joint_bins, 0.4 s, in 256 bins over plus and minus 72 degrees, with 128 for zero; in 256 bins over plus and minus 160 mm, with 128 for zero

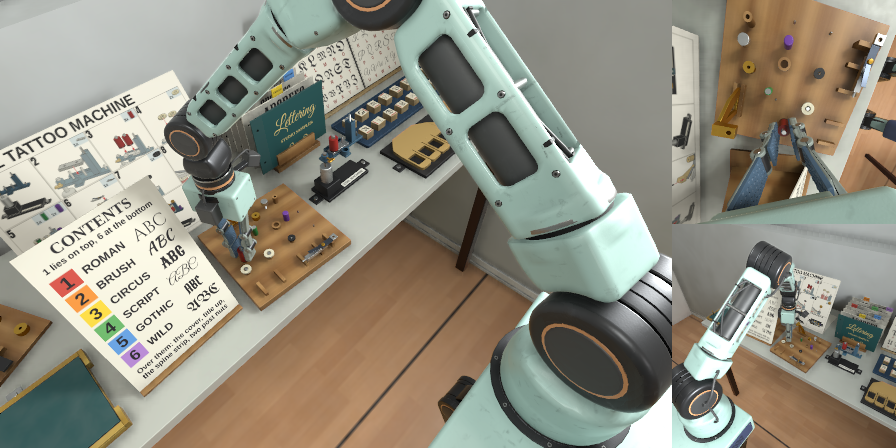R joints 10 49 26 91 -27 47 -87, 569 77 49, -1 0 -100, -91 -42 0, 18. Torso joints 399. Base. Camera 78 279 682, 48 -44 -76, -72 -69 -5

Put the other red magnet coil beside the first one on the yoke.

129 125 129 128 129 131 127 0 128 128 128 128
